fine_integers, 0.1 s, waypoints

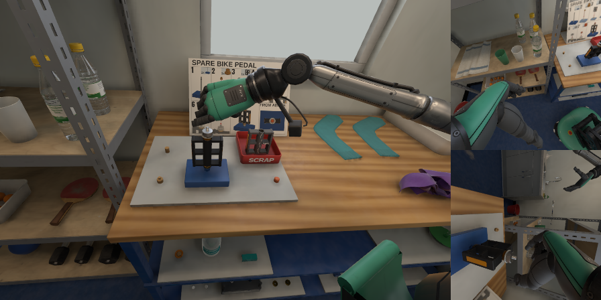R 513 -210 1056, 72 6 -69, -8 100 0, 38, tips 15 10 125, 15 83 125, 6 44 74, -9 40 66, -21 39 59. L 401 346 1208, -31 -29 -91, -95 13 29, 96, tips 15 12 123, 21 -106 124, 4 -106 125, -13 -107 122, -28 -104 102. Base. Head -28 32. Camera 142 -42 1290, 67 -40 -63, -47 -88 7
51252,-21002,105639,-928,23278,423,3833,1496,1014,12463,1527,8300,12546,612,4395,7442,-943,3993,6608,-2127,3856,5949,40084,34587,120850,18283,-19901,-32,9600,1504,1201,12308,2109,-10566,12423,401,-10620,12530,-1254,-10690,12154,-2815,-10438,10222,0,0,0,-4901,5515

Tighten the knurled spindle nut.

51394,-21023,105667,-911,23085,494,3854,1512,1068,12461,1551,8374,12546,613,4403,7442,-944,3997,6614,-2107,3850,5948,40116,34586,120846,18293,-19923,-17,9600,1502,1201,12308,2110,-10566,12424,401,-10619,12530,-1255,-10690,12154,-2815,-10436,10223,-21,-10,-5,-4901,5597
